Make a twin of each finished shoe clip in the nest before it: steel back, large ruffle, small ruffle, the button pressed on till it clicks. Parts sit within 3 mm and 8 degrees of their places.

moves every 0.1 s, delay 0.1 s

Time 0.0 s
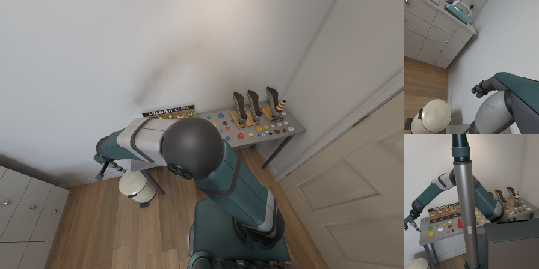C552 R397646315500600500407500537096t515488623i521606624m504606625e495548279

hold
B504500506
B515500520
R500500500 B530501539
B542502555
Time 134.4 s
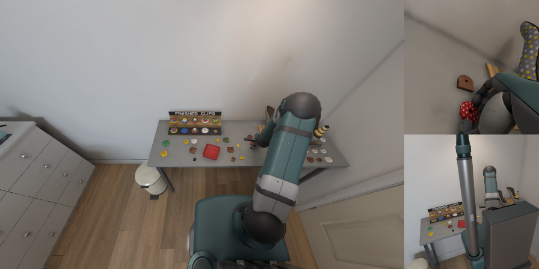C552 R590702383493600504549500587021t517521607i517570608m506543575e570568325

hold
Rt500504499i500497499m500500497
Ri500497500m500500497
Ri500496500m500500497
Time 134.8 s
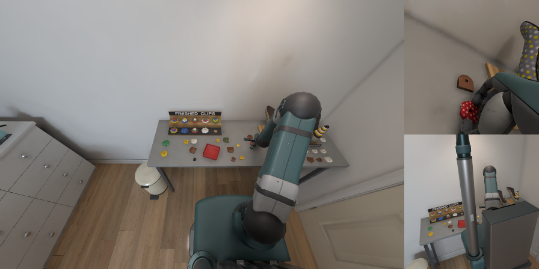C552 R590702383493600504549500587019t517523606i517569607m506543571e570568325

Rm500500497
Rm500500497
R500498500m500500497
R500494500
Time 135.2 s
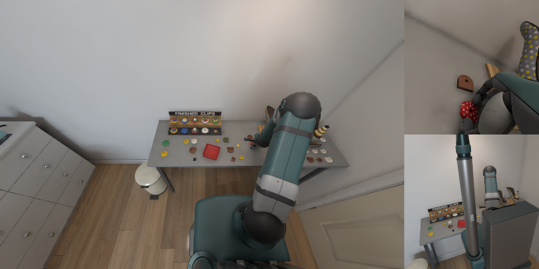C552 R590702383493600504549500587018t517523606i517570608m506544567e570568325

R498486500m500501498
R496477501501500500500
R488471504502499501500
R476468508503499502500
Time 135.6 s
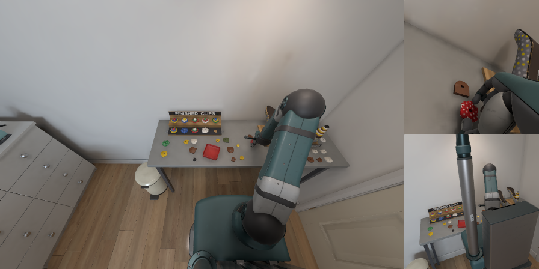C552 R587694384493600505548499588019t517523606i517570608m506544565e567561321

R464473512505498503500
R454483514506497504500
R449492516507497506500
R447497517508498507500
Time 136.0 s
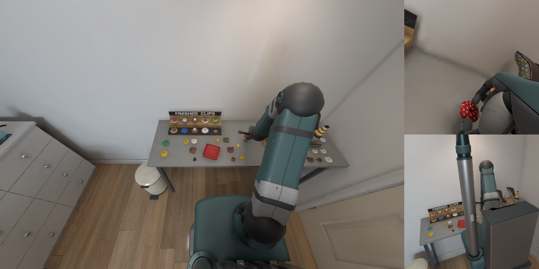C552 R570686389487598513545494589019t517523606i517570608m506545565e558556319

R446500517509498507500
R446500517509498508500
R446500516509498509500
R446500516509498509500
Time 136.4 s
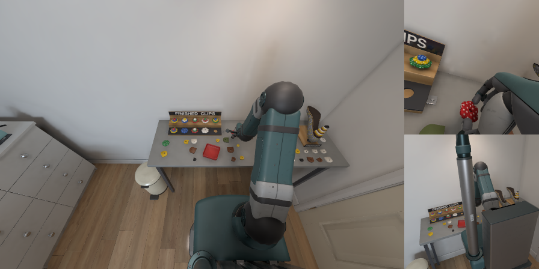C552 R549685397476594524544488589019t517523606i517570608m506545565e549559323

R446501517509497509500
R446501517508497510500
R446501516507496509500
R446502516507496509500
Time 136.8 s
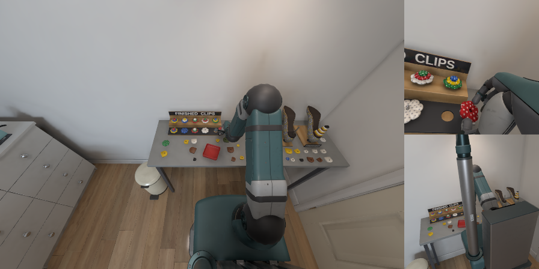C552 R527685404463587533542484589019t517523606i517570608m506545565e539564327

R450505515505495507500
R455509514503494504500
R465511510502495502500
R477512506501496501500
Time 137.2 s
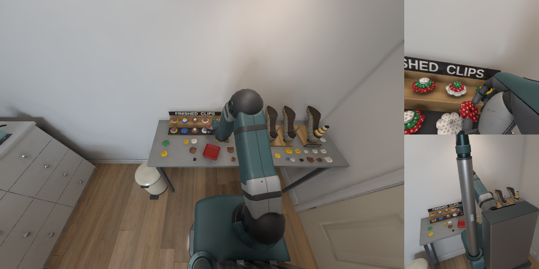C552 R509688410455582534536482591019t517523606i517570608m506545565e531571331

R488509503
hold
R499501500
hold
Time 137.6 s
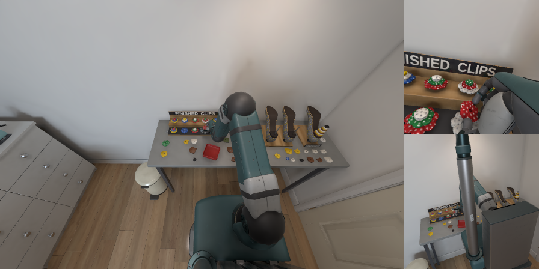C552 R505691411454582534535482592019t517523606i517570608m506545565e529573333

hold
R500504500
R500507500
R500508500
R500506500
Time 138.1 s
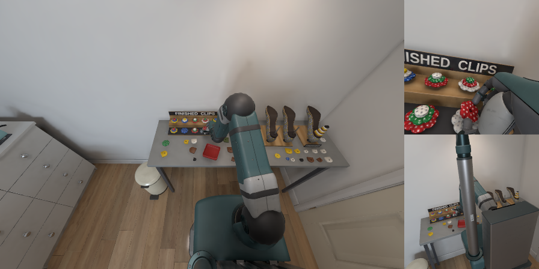C552 R505693410454582534535482592019t517523606i517570608m506545565e529575333

R500506500
R500505500
hold
R500501500
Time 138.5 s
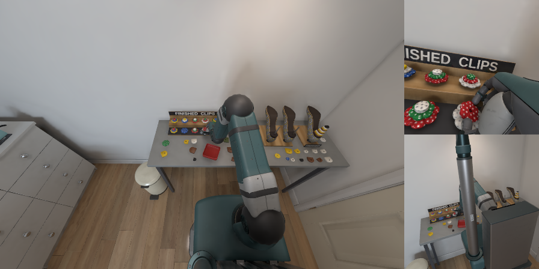C552 R505695411454582534535482592019t517523606i517570608m506545565e528577334

hold
hold
Rt500501500
Ri500499500
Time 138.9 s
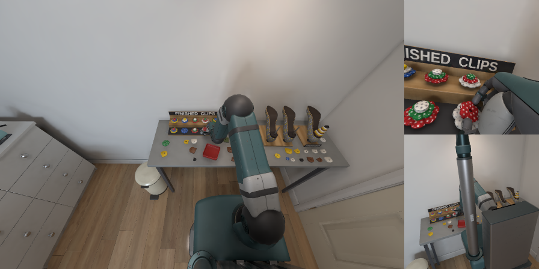C552 R505695411454582534535481592019t517523606i517570608m506545565e528577335

Rt500499500i500501500
Rt499496500i499504500
Rt498495501i499505500
Rt499496500
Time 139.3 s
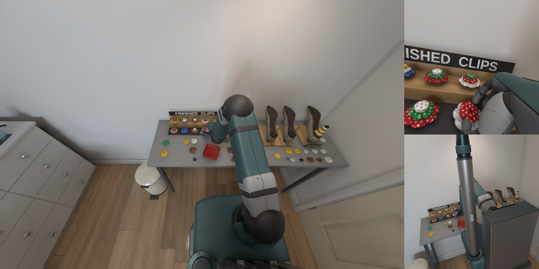C552 R505695411454582534535481592023t516520607i517571608m506545565e528577335

Rt500499499
Ri500503500
hold
R499500500i500502500
R499499500
R499498500
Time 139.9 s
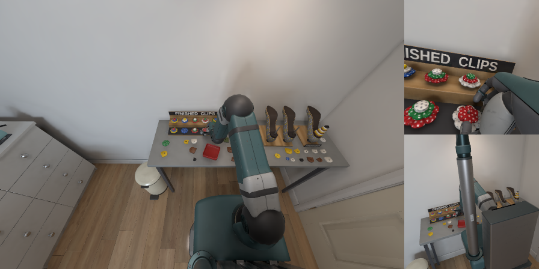C552 R505695411454582534535482592026t516519606i516576608m506545565e528577334

R499497499
R499491499i500499500m500499504
R499484499t500500501m500500506
R498473495500499499500m500499507
